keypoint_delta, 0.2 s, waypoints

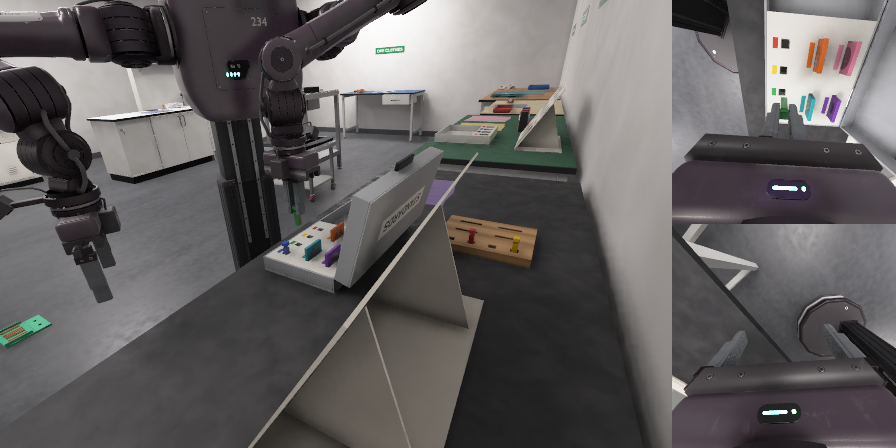R -406 295 473, 0 100 0, -49 0 87, 110. L -99 263 662, 0 100 0, 83 0 -55, 12. Base. Camera 388, -2 42 91, 100 5 0

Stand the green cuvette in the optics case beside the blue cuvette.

R500500500 L498529505483499497503499483 B500500500
